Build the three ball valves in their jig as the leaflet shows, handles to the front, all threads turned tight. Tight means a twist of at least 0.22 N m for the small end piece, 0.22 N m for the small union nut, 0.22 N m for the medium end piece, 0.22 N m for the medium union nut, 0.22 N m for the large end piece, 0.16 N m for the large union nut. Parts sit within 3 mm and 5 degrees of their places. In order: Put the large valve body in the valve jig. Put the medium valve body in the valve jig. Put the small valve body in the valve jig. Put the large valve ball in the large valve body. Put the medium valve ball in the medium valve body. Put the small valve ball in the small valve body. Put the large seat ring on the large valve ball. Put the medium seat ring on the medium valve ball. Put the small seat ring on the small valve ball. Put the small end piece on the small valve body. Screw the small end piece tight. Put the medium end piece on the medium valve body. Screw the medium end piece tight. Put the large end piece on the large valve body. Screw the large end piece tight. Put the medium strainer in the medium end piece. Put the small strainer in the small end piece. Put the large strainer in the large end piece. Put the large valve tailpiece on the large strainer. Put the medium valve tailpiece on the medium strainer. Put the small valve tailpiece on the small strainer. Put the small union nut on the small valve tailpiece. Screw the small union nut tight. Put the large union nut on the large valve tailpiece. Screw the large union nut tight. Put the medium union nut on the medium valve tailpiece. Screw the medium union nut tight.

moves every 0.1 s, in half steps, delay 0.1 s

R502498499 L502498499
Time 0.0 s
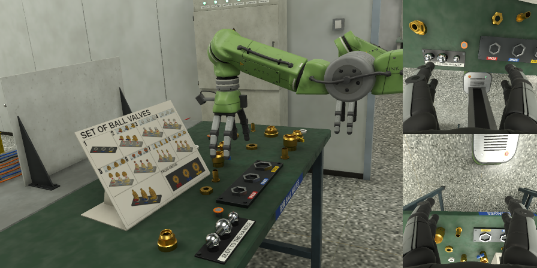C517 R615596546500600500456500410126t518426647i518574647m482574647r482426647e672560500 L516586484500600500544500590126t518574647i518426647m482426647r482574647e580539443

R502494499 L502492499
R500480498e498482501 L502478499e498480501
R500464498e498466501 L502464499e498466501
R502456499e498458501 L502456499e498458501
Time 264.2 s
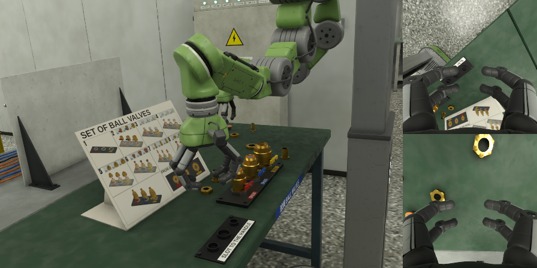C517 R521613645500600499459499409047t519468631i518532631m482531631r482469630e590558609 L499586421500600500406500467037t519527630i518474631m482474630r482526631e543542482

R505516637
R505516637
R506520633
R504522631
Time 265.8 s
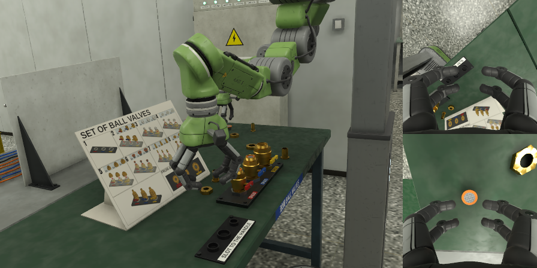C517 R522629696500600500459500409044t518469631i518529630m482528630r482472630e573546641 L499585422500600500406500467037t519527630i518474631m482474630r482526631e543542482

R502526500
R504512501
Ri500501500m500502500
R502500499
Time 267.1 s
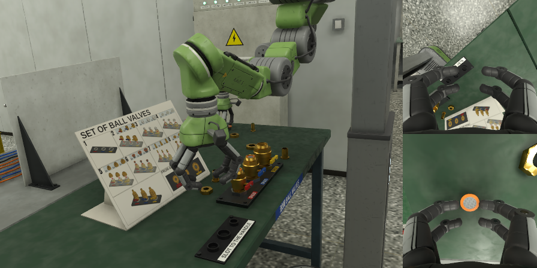C517 R522634696500600500460500408032t519475630i518523631m482523631r482478631e571544643 L499585421500600500406500467037t519527630i518474631m482474630r482526631e543542482

Rt500507500i500496500m500497500r500503500
Ri500498500
R502496499t500505500i500498500
R502496499t500501499i500496498m500498499r500502499
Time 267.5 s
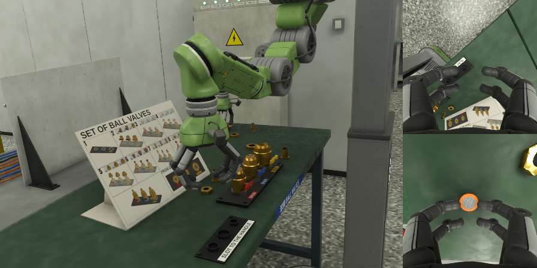C517 R522634696500600500460500408026t519478631i518520631m482519631r482481630e571544643 L499585421500600500406500467037t519527630i518474631m482474630r482526631e543542482

R502494500t500501498i500494497m500497498r500503498
R502488500
R504480501t500504498i500493498m500496499r500504499
R504464499i500494498
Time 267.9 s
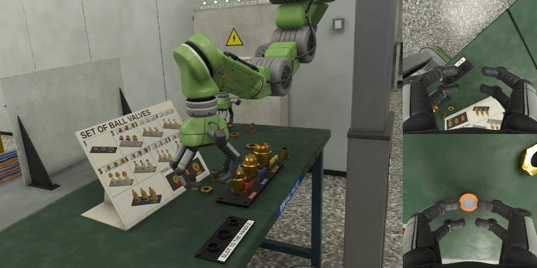C517 R522633696500600500460500408026t519477631i518520631m482516629r482484629e572545642 L499585421500600500406500467037t519527630i518474631m482474630r482526631e543542482

R502454499
R502454499
R502462500
R502478500m500501500r500499500
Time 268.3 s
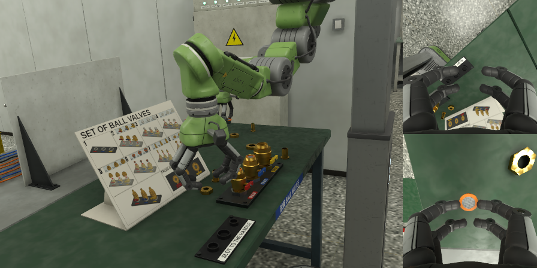C517 R522625696500600501460500408026t519477631i518520631m482514629r482487629e574546640 L500585421500600500406500467037t519527630i518474631m482474630r482526631e543542482

Ri500495498
R502498500
Rm500501501r500499501
Rt500503499i500496499m500501501r500499501
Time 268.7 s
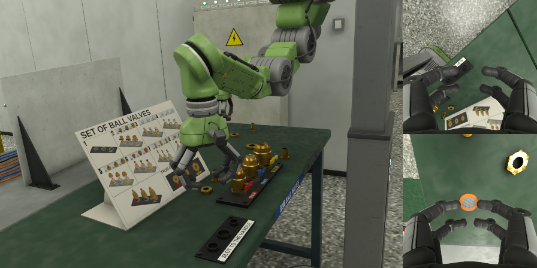C517 R522622696500600500460500408026t519478631i518520631m482514629r482486629e574546640 L499585421500600500406500467037t519527630i518474631m482474630r482526631e543542482

Rr500498501 B494507500
Rm500501501 B484518499
Rt500502499i500497498m500502500 B473530498
B467536498
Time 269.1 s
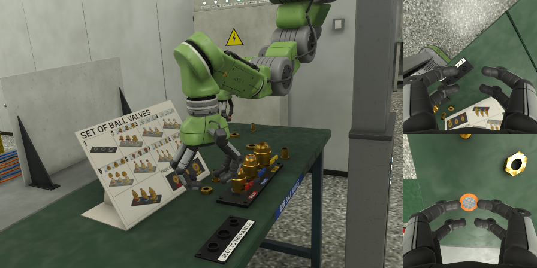C517 R523623693500600499460500408026t519478631i518520632m482515630r482485630e575546636 L500585419500600499406500467037t519527630i518474631m482474630r482526631e544542478

Rm500501500 B466538499
Ri500496498 B470533499
Rt500503498i500494497m500498499r500502499 B479524499
Rt500504498i500493497m500497499 B490511500
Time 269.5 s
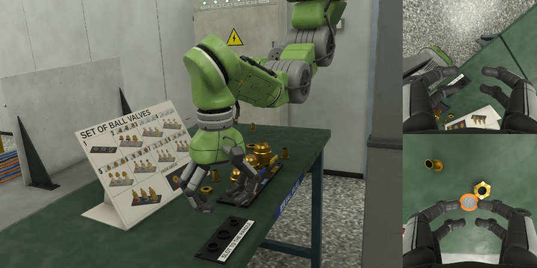C517 R529621671500600501459501409026t519478631i518520631m482517630r482484630e580546616 L505586396500600501406500467037t519527630i518474631m482474630r482526631e548542458

hold
hold
Rr500501500
hold
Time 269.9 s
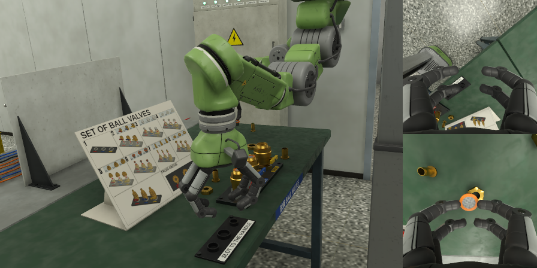C517 R529622669500600500459500409026t519478631i518520631m482514629r482486629e581545613 L505585395500600500405500467037t519527630i518474631m482474630r482526631e549542455

Ri500494498
Rt499503498i500495498m500501500r500499500
hold
Rt500503499i500496498m500502501r500498501
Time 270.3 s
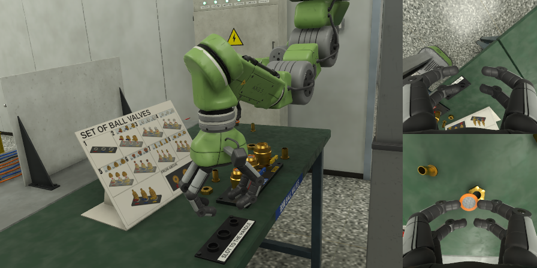C517 R529621669500600500459500409026t519478631i518520631m482514629r482486629e581546613 L506586394500600501405500467037t519527630i518474631m482474630r482526631e549542455

Rt500502499
hold
R504486491
R508462469
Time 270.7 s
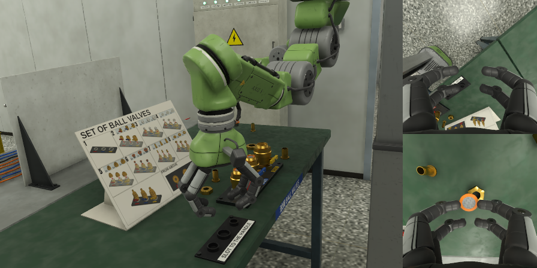C517 R529622669500600500459500409026t518478631i518520631m482516630r482485630e581546613 L505585395500600500405500467037t519527630i518474631m482474630r482526631e549542455

R511444441
R514432413
R517430391t500503499
R518438379
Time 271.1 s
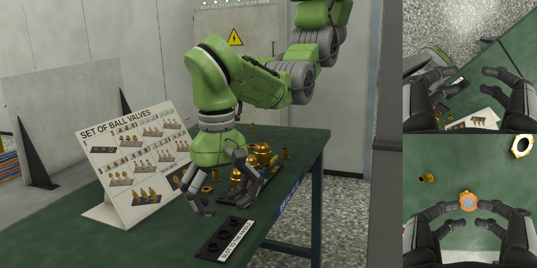C517 R531612658500600501459501409026t518478631i518520631m482516630r482485630e586550603 L505585394500600500405500467037t519527630i518474631m482474630r482526631e549542455

R518450371
R519460367
R522470363i500495498
R523478361r500501499
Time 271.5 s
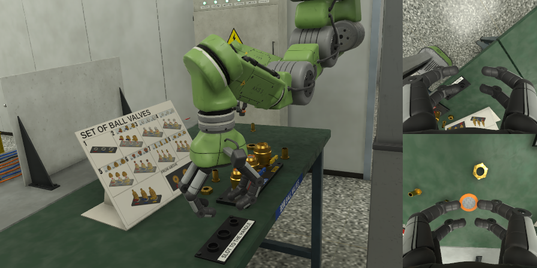C517 R534600631500600501459501409026t518478631i518520631m482516630r482485630e596554587 L505586394500600500405500467037t519527630i518474631m482474630r482526631e549542455

R523486359
R521494359
R521504359
R523512361
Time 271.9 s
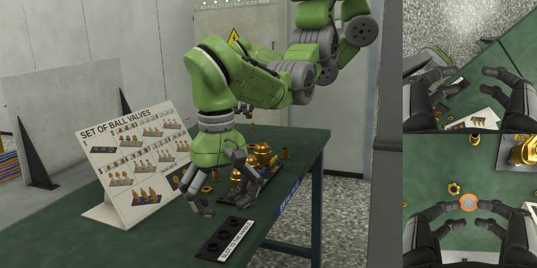C517 R538597602500600501459501409026t518478631i518520631m482516630r482485629e608556576 L505586394500600500405500467037t519527630i518474631m482474630r482526631e549542455

R524520364m500499499
R521528367
R519534383
R514534411i499495498
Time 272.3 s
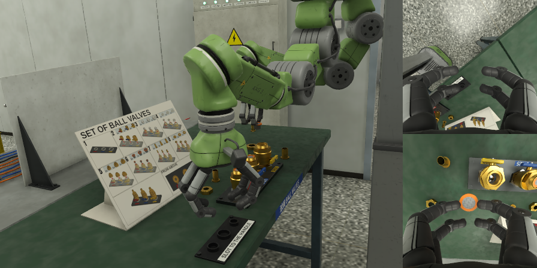C517 R542600573500600501459501409026t518478631i518520631m482515629r482485629e616559572 L505585394500600500405500467037t519527630i518474631m482474630r482526631e549542455

R510526443
R506514475
R503504495
hold
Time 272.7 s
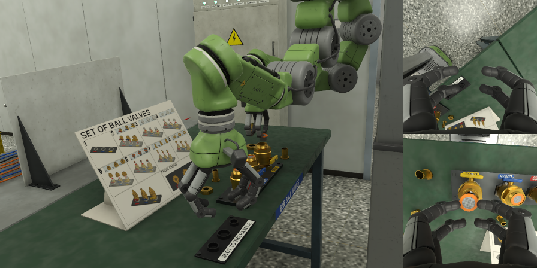C517 R544606559500600501459501409026t518478631i518520631m482515629r482485629e618562572 L505586394500600500405500467037t519527630i518474631m482474630r482526631e549542455

hold
R500502500
R498504500
R498504501
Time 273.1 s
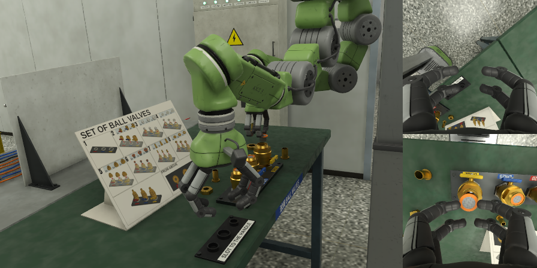C517 R544606559500600500459500409026t518478631i518520631m482515629r482485629e617562572 L505585394500600500405500467037t519527630i518474631m482474630r482526631e549542455

R498504501
R500508502
R502514500
R502516500
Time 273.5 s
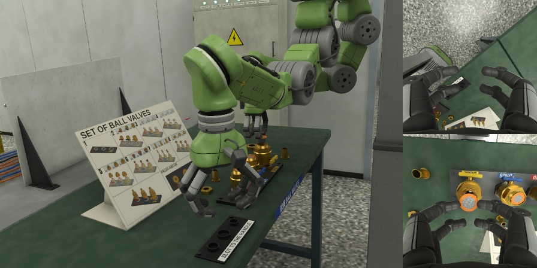C517 R543607559500600500459500409026t518478631i518520631m482515629r482485629e617563572 L505586394500600500405500467037t519527630i518474631m482474630r482526631e549542455

R502514500
R501514502
R502516500t500504498i499495498
R502514500i499495498
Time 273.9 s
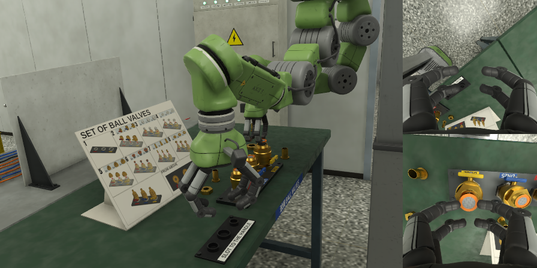C517 R543611559500600500459500409026t518478631i518520631m482515629r482485629e617563572 L505586394500600500405500467037t519527630i518474631m482474630r482526631e549542455

R504514501i499495498
Ri499495498
Ri499495498
R501502502i498494498
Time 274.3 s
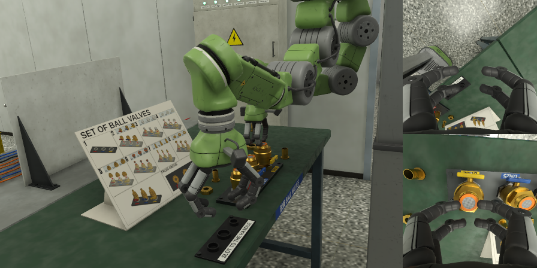C517 R543613559500600500459500409026t518478631i518520631m482515629r482485629e618564572 L505586394500600500405500467037t519527630i518474631m482474630r482526631e549542455

Ri498494498m500499500r500501500
Rt500503499i499496499
Rt500501500i500498500m500499500r500501500
R501500502t500499500i500501500m500501500r500499500
Rt500498500m500502500r500498500
Rt500497500i500503500m500504500r500496500
R502500500t500497500i500504500m500504500r500496500 L502498500
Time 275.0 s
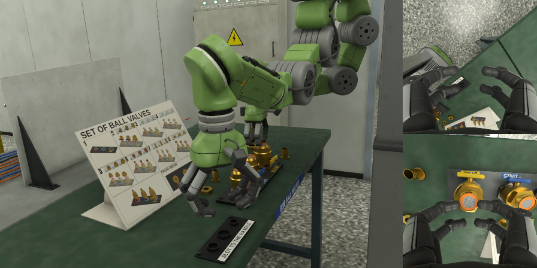C517 R543613559500600500459500409027t518477631i518520631m482515629r482485629e618564572 L505586394500600500405500467037t519527630i518474631m482474630r482526631e549542455

Rt500494500i500507500m500508500r500492500
Rt500489500i500512500m500512501r500487501
Rt500490501m500511501
Rt500497501i500505500m500508501r500492501
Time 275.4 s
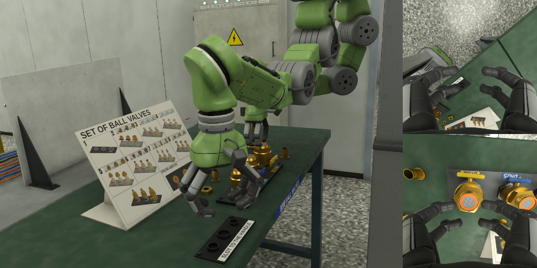C517 R543614559500600500459500409044t518469631i518529631m482525629r482476629e618564572 L505586394500600500405500467037t519527630i518474631m482474630r482526631e549542455

Rt500502500m500504501r500496501
Rt500504499i500499500
R502496500i500499500
R502488500i500499500
